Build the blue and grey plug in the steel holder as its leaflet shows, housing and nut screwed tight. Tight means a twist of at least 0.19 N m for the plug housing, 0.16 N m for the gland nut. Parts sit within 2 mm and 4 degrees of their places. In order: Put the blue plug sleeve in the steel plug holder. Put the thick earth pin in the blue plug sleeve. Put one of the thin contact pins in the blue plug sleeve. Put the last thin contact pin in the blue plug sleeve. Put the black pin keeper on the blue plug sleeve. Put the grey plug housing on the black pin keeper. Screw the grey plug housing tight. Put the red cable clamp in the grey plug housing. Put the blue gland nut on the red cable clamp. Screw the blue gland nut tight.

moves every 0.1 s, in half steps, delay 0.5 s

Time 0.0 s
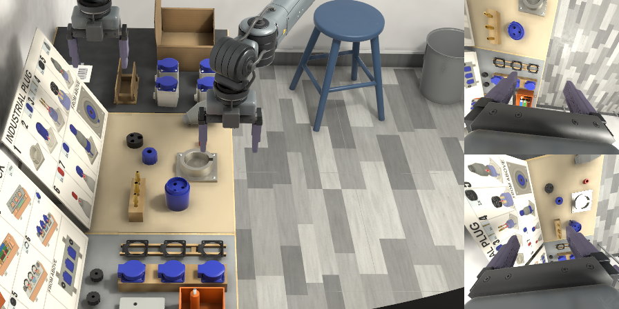C541 R436738597500600500600500503094e445693686 L507753548500600500600500503094e553693626

hold
B500501498
B501505493
B503510485
B505514477
B506519470
B507523463
B509527457
B511531451
B512535445
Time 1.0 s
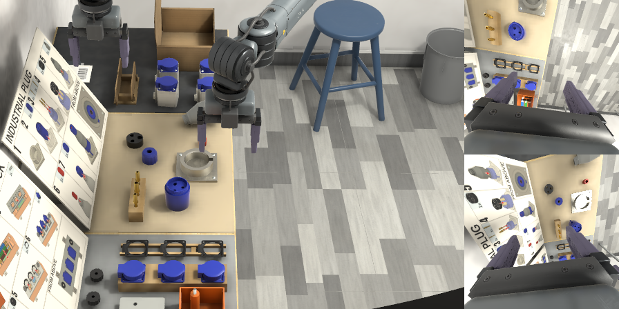C541 R437738598500600500600500501094e448693687 L506753547500600500600500501094e554693624

B513538439
B514541434
B515543430
B516546427
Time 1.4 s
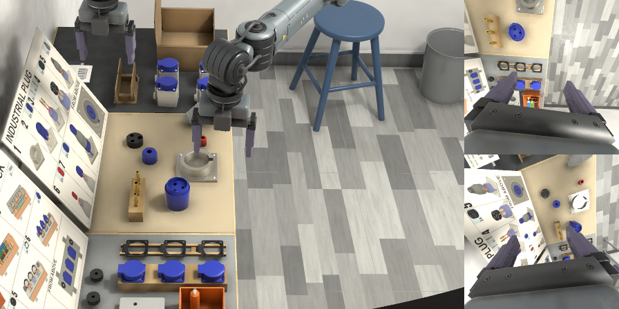C541 R440738603500600500599500490094e460693691 L504753545500600500599500490094e560693616

B517548424
B518549421
B519549419
B519550418
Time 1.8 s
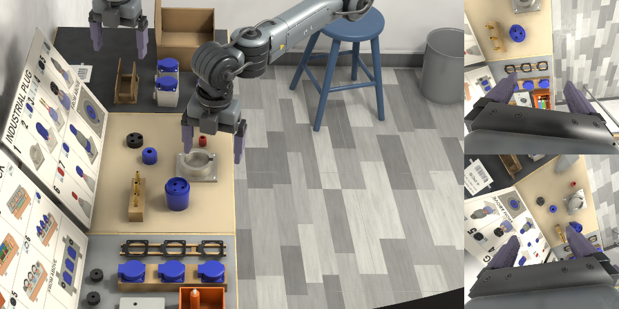C541 R446738610500600500597500474094e483693693 L499753543500600500597500474094e567693601

B519551419
B518551419
B518550420
B518548421
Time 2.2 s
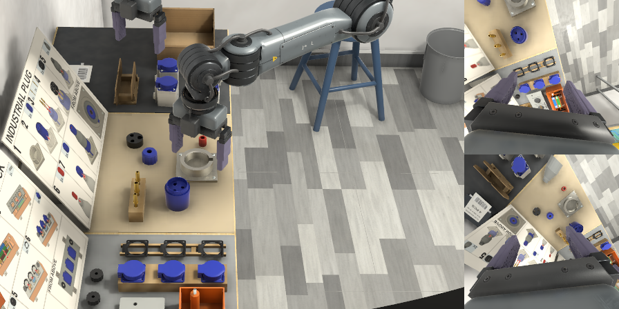C541 R457738619500600500586500450094e511693690 L491753540500600500587500450094e571693582

B517547424
B516545427
B516543430
B515541435
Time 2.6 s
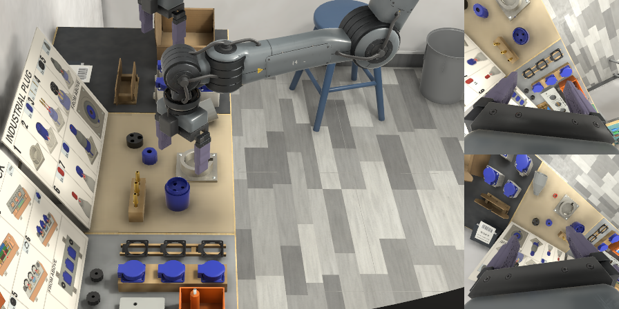C541 R470738624500600500571500430094e540693680 L483753539500600500571500430094e571693560

B513538440
B511534445
B510530451
B509527457
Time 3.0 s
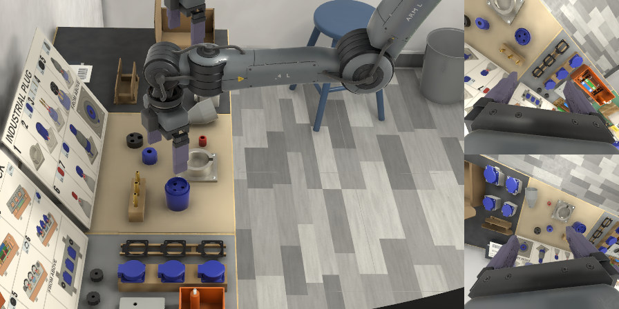C541 R483738626500600500552500415094e564693664 L475753541500600500552500415094e566693540

B507523464
B506518471
B504514478
B503509485
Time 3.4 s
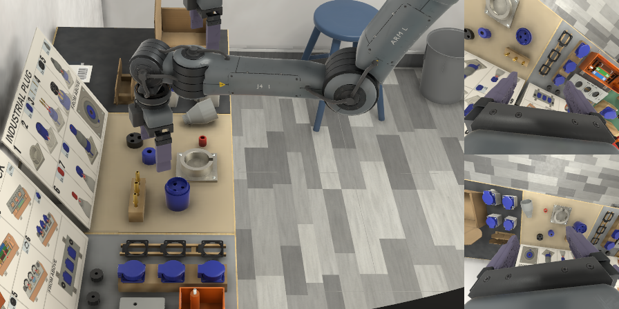C541 R493738626500600500535500406094e580693647 L470753543500600500535500407094e558693525

B501505492
hold
hold
hold
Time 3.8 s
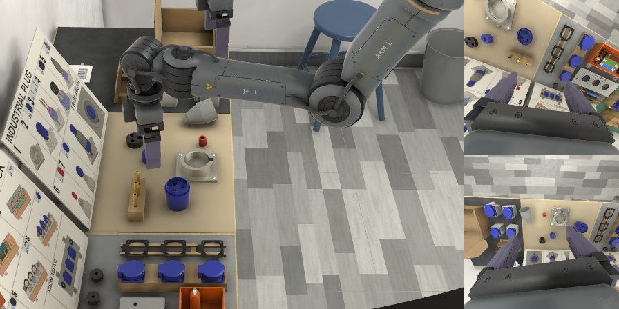C541 R499738625500600500525500403094e588693636 L467753545500600500525500403094e552693517

hold
R500504500 L500504500
R500516500e500516500 L500516500e500516500
R500532500e500534500 L500532500e500534500
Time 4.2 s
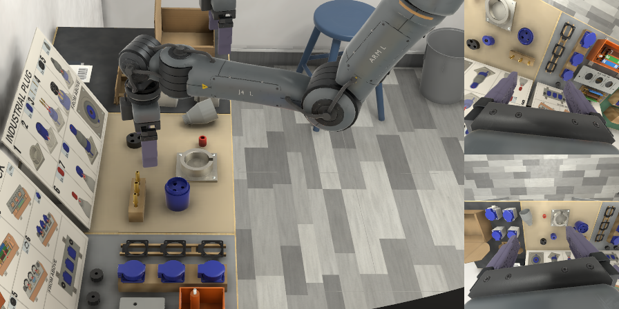C541 R501738624500600500521500402094e590693633 L466753546500600500521500402094e551693515

R502546499e502542499 L502546499e500542500
R500550500e501540497 L500550500e500540500
R500544500e501540497 L500544500e500540500
R500540500e500540500 L500538500e500540500
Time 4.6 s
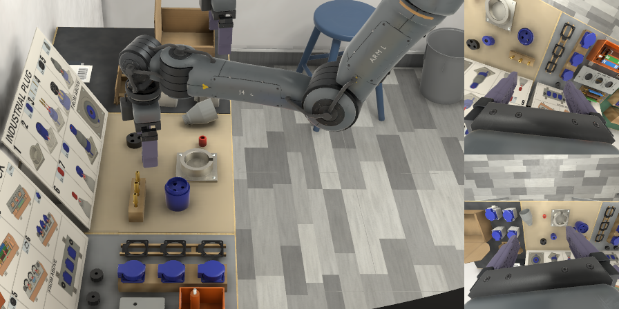C541 R501739624500600500522500402094e590693633 L466753546500600500522500402094e551693515

R500540500e500540500 L500540500e500540500
R500540500e500540500 L500540500e500540500
R500538500e500540500 L500538500e500540500
R500532500e499540503 L500532500e500540500
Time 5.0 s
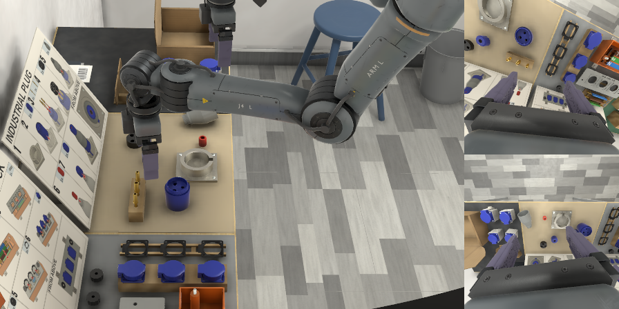C541 R501748624500600500522500402094e590701632 L466763546500600500522500402094e551701515

R500518500e498534505 L500520500e500532500
R500506500
hold
hold
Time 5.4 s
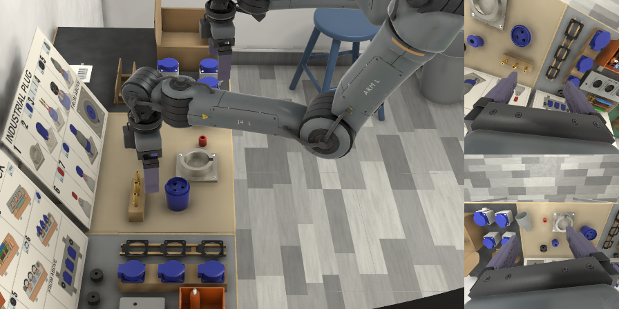C541 R501756624500600500522500402094e590710632 L466771546500600500522500402094e551710515

hold
hold
hold
hold
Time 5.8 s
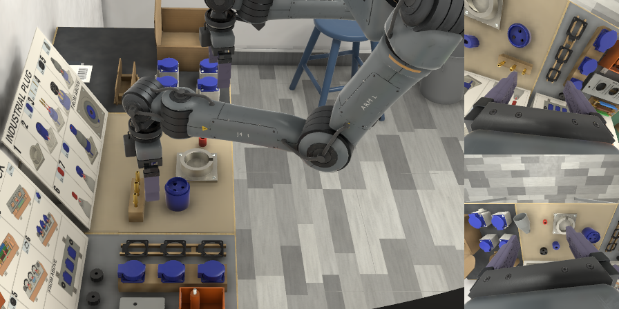C541 R501762624500600500522500402094e590717633 L466776546500600500522500402094e551717515

L500500500e491496495
Le487494495
hold
Le483494497
Le475490494
Le477490493
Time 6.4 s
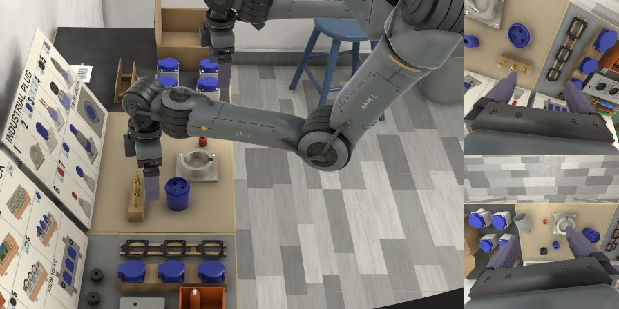C541 R501762624500600500522500402094e590717633 L466776546500600500522500402094e551717515

Le477488493
Le474486492
Le471486490
Le468484489
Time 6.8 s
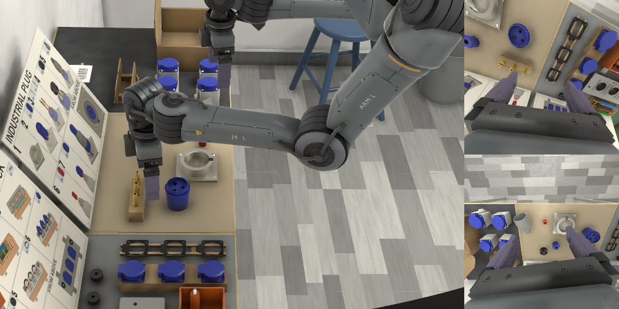C541 R501762624500600500522500402094e590717633 L466776546500600500522500402094e548715514

Le466480485
Le465478482
Le464476480
Le465476477
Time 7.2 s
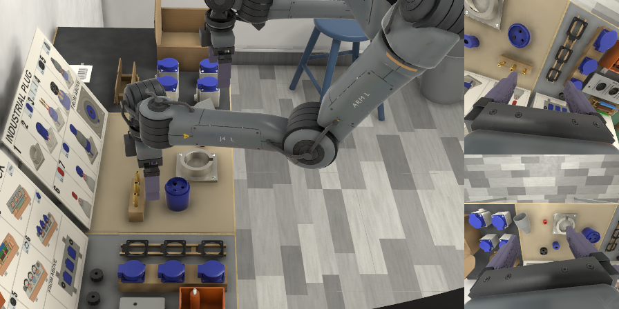C541 R501762624500600500522500402094e590716633 L466776546500600500522500402094e542713512

Le464474475
Le465472473
Le467470474
Le468468475
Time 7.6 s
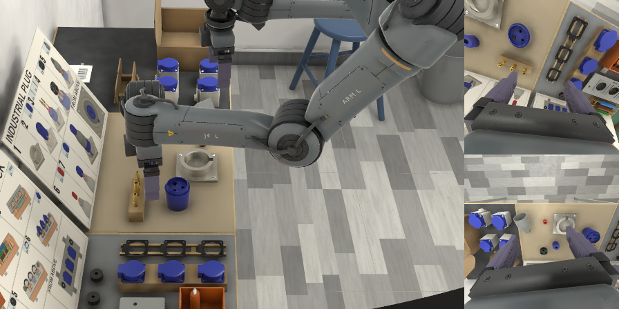C541 R501762624500600500522500402094e590716633 L466776546500600500522500402094e535709509

L503498496e475474476
L512496483e492488469
L526494470e496486444
L543492451e493474410
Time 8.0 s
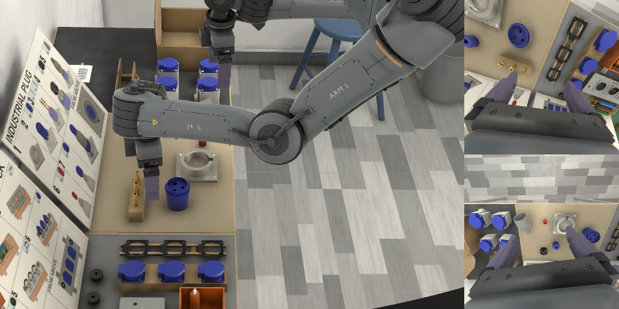C541 R501762624500600500522500402094e590717633 L466776546500600500522500402094e527703503

L556488436e500468394
L568486425e518472389
L574486423e528470391
L573486421e529460393
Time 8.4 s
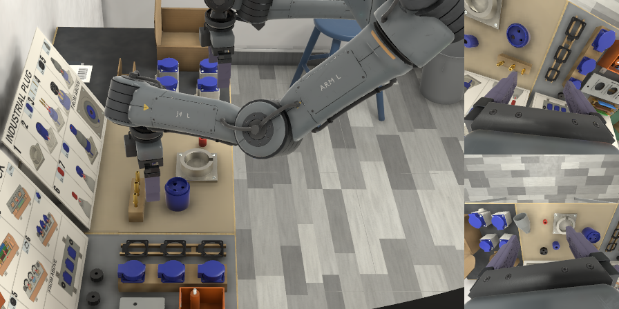C541 R501762624500600500522500402094e590716633 L467776544500600500522500402094e523698497

L573484421e530448397
L571484422e533440402
L573484421e540442412
L573484421e557456420
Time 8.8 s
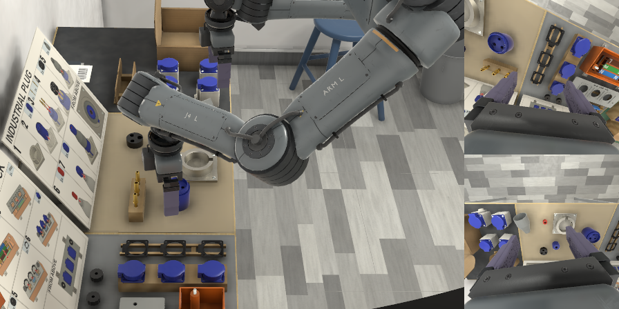C541 R501762624500600500522500402094e590716633 L478773531500600500522500402094e524693476

L573486421e573466425
L571486422
L569486422
L563486428
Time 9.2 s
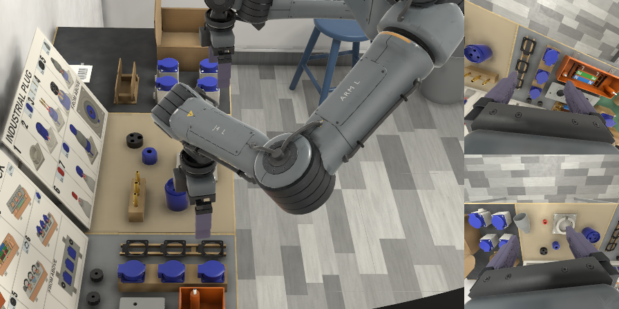C541 R501762624500600500522500402094e590717633 L494770513500600500522500402094e530682453

L557488437
L542492453
L527496469
L511498486
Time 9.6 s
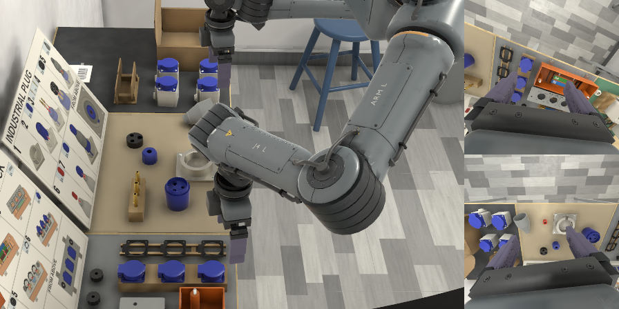C541 R501762624500600500522500402094e590716633 L511767495500600500522500402094e546673436

L503498496
hold
hold
R495506489500500500482
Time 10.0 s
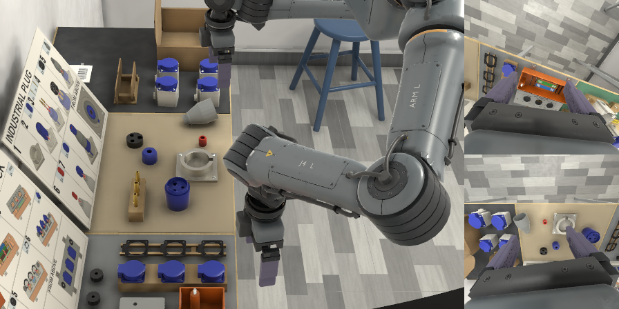C541 R501762624500600500522500402094e590716633 L523764481500600500522500402094e562666426

R490514474
R482524453
R477532438
R471538425
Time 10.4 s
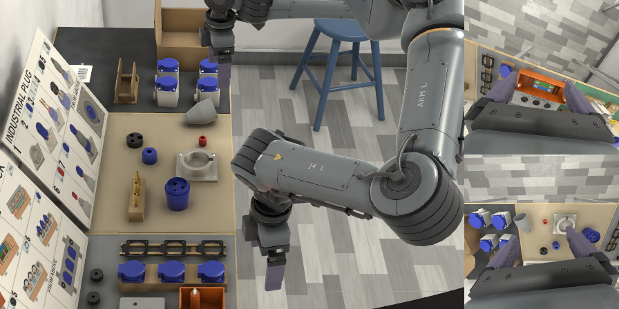C541 R501762624500600500522500402094e590716633 L525764480500600500522500402094e565665425

R469540417
R468542415
R468542415
R469542417
